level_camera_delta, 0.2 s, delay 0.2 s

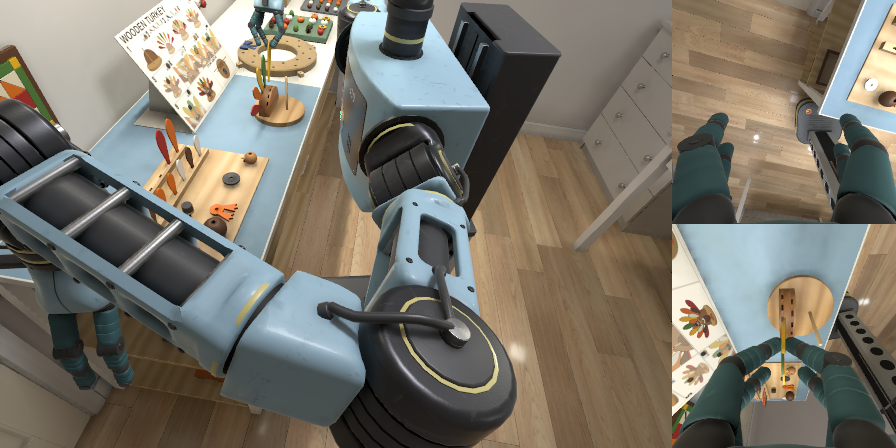R -167 484 1134, -5 93 -37, 99 -1 -15, 0, tips 18 -8 131, 19 7 131, -19 23 131, -19 -23 131. L -210 395 188, 0 100 0, -11 0 99, 112, tips 19 66 131, 19 -66 131, -19 -66 131, -19 66 131. Base. Camera 1468, 6 75 65, 100 -8 0

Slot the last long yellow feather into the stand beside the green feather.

R499500499t500509496i500486494m500500500r500500500 L500500500500500500500 B500500500
